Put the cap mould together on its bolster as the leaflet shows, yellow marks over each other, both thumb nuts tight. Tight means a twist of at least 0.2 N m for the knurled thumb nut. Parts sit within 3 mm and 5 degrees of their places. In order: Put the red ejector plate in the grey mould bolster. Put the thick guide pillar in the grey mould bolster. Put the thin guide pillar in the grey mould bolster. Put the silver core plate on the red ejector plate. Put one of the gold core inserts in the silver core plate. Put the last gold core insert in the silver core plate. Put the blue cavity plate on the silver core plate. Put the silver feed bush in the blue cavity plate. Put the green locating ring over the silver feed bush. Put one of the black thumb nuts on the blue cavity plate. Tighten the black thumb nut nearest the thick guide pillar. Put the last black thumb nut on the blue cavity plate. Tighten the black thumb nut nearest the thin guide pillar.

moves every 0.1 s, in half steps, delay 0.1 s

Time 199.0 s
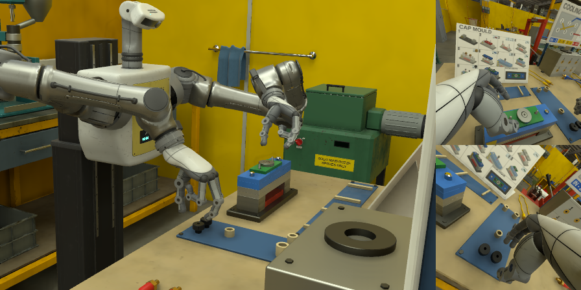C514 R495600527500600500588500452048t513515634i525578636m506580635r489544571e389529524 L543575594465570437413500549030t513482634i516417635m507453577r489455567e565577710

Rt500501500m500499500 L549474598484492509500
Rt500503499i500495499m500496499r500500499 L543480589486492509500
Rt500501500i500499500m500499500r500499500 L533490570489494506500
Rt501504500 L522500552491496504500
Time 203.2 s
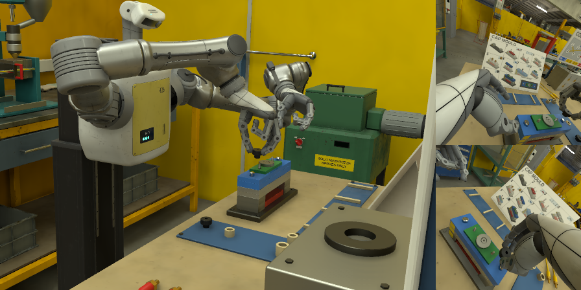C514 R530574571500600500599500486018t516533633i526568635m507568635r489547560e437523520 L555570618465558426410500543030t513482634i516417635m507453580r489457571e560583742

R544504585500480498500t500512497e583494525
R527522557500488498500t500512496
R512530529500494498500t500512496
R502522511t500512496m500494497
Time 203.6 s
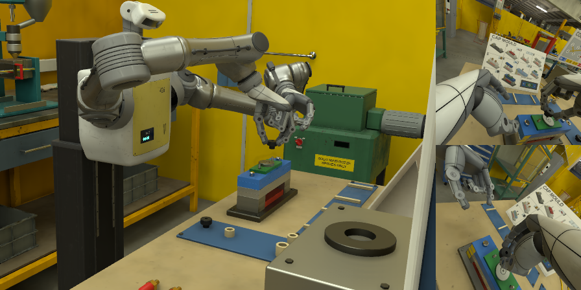C514 R540574589500600499600500500018t516533634i526568635m507568635r489547560e454521525 L556570618465558426410500543030t513482634i516417635m507453580r489457571e560584742

Rt500512497
Rt500512497
Rt500512497
Rt500513497
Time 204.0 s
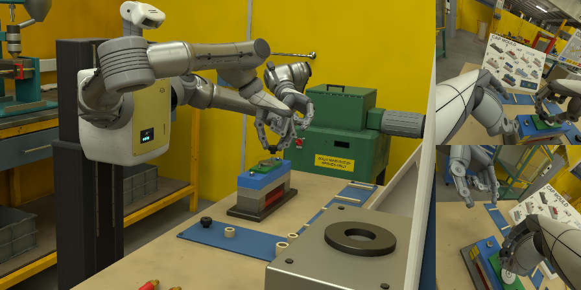C514 R540577590500600500600500501018t516533634i526568635m507568635r489547560e456523525 L555570618465558426410500543030t513482634i516417635m507453580r489457571e560583742

R498498500t500513497
Rt500513496
R496498497t499513496
Rt499513496
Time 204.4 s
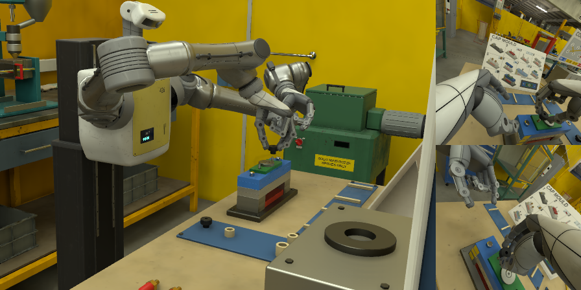C514 R540577590501600500600499501018t516533634i526568635m507568635r489547560e455523525 L556570618465558426410500543030t513482634i516417635m507453580r489457571e560583742

Rt499512496
Rt499512496
Rt499512496
R498500502t499512497
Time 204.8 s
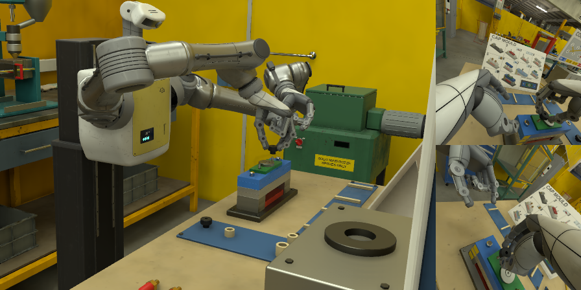C514 R540577589501600500600499501018t516533634i526568635m507568635r489547560e455523525 L556570618465558426410500543030t513482634i516417635m507453580r489457571e560583742

R498504502502498500500t499512497
R498508502t499512497
R498510502502500500500t499513496
R498510502t499513496
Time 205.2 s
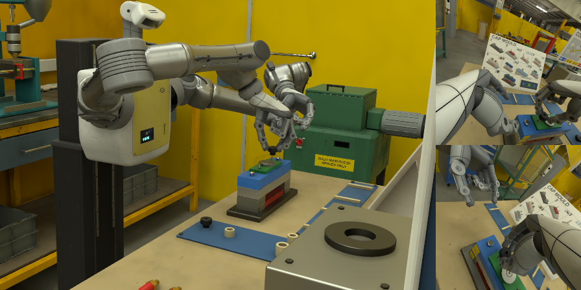C514 R540578589500600501600500502018t516533634i526568635m507568635r489547560e455523525 L556570618465558426410500543030t513482634i516417635m507453580r489457571e560583742

R498510502t499513496
R498510502t499512496
R500508500t499512496
R500504500t499512497
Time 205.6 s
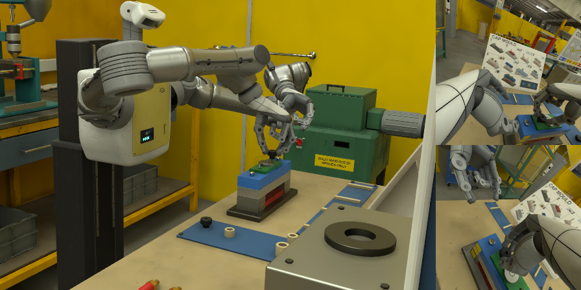C514 R540581590500600501600500502018t516533634i526568635m507568635r489547560e455525525 L556570618465558426410500543030t513482634i516417635m507453580r489457571e560583742

Rt499512497
Rt499513497
Rt499513497
Rt499513496m500495498
R498500502t499513496
R498500502500512500500t499517495i499492498m499493498
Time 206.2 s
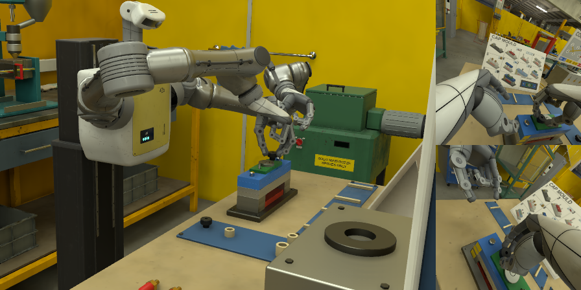C514 R540582589500600501600500502018t516533634i526568635m507568634r489547560e455525524 L555570618465558426410500543030t513482634i516417635m507453580r489457571e560583742

R498498502500536500500t499518494m499492497
R498500502500564502500t499518494i499491497
R499500504498592502500t499518494i498491497
R501500504498612502500t499518494e598458571
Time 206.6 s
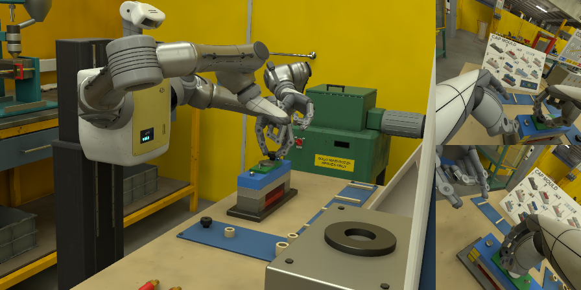C514 R540582589500600502595501469017t516534634i527568635m506567634r489547560e460522527 L555570618465558426410500543030t513482634i516417635m507453580r489457571e560583742

R502500502498618502500t499518494
R500500502496618501500t499518494e597474583
R500500502496618501500t499518494e582452599 L498498500
R500500502495618503500t499518494e562426613
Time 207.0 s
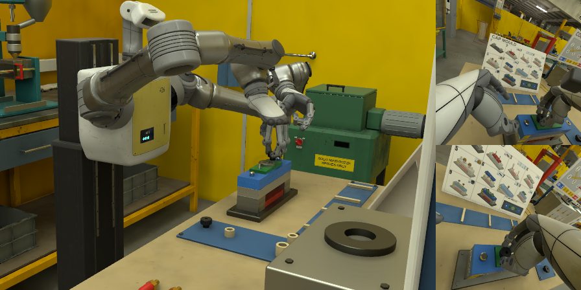C514 R540582590501600501540501408017t516534634i526568635m506567634r489547560e478515542 L556570618465558426410500543030t513482634i516417635m507453580r489457571e560583742

R500500502498618502500t499518494e550430612
R500500500498620502500t499518494e543454597
R500498498498620500500t499517494i498490497e540490565
R500500498500618500500t499517494
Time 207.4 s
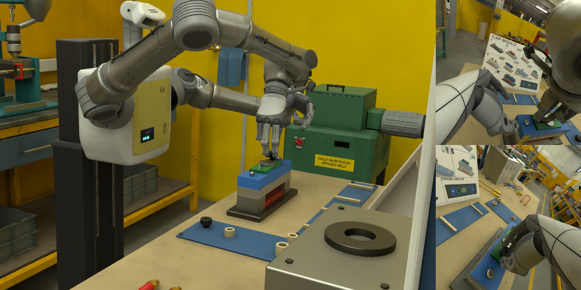C514 R540582590500600499456500410017t516534633i526568635m506567634r489547560e488501564 L556570619465558426410500543030t513482634i516417635m507453580r489457571e560583742

R498500498500618500500t498517495e531542500
R498500498502618500500t498517495
R498500498502618500500t498517495e506536473
R498500498502618500500t498517494
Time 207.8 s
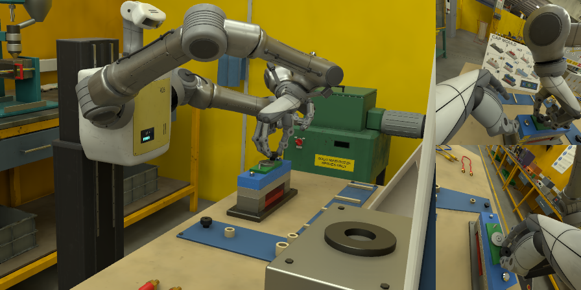C514 R541582590500600499403500475017t516534634i526568635m506567635r489547560e493507565 L556570618465558426410500543030t513482634i516417635m507453580r489457571e560583742

R498500498500618500500t498517494
R496500497502618498500t498517494
R496500497502618498500t498517494
R496500497502618498500t498517494
